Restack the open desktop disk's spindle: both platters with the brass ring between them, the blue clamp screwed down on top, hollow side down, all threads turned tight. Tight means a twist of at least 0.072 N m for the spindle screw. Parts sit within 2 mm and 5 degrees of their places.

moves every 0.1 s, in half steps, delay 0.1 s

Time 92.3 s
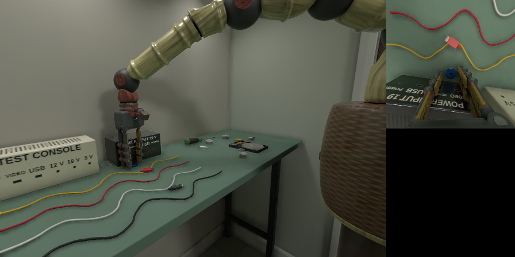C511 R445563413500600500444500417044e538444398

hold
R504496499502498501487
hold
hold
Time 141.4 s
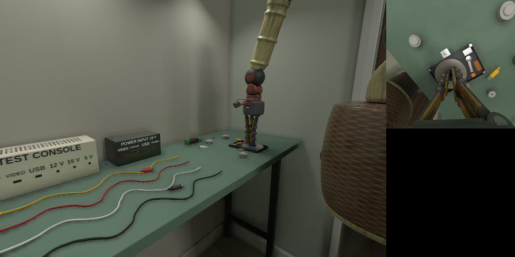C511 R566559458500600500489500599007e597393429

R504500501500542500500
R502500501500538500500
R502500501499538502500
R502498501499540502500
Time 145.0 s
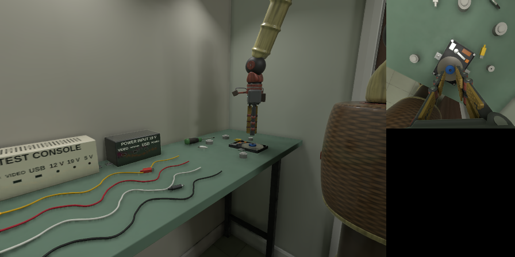C511 R566545459500600500508500600037e603384423

R503464499500438500533
R504468499500444500500
R502472501500454500500
R502480501500466500500
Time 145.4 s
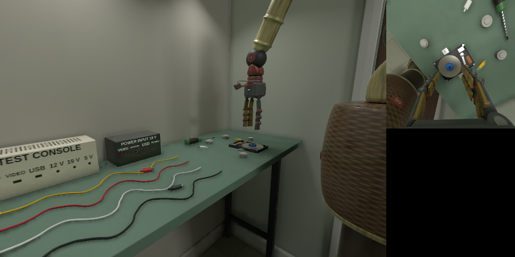C511 R566538459499600500467499594070e606380419

R502486501501476498500
R502490501500486500500
R502492501500492500500
R504494499
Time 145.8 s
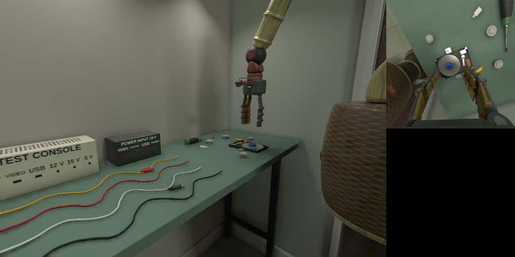C511 R566536459500600500455500589070e607379419

hold
hold
hold
hold
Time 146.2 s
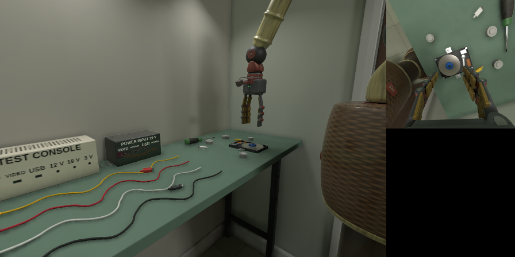C511 R566536459500600500455500589070e607379418

hold
hold
hold
hold
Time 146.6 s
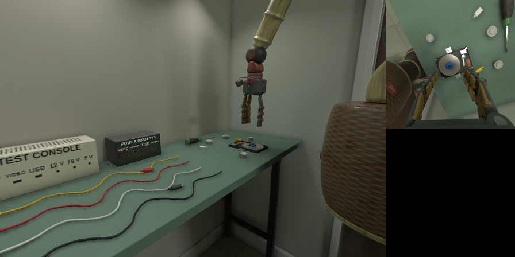C511 R566536459500600500455500589070e607379418

done
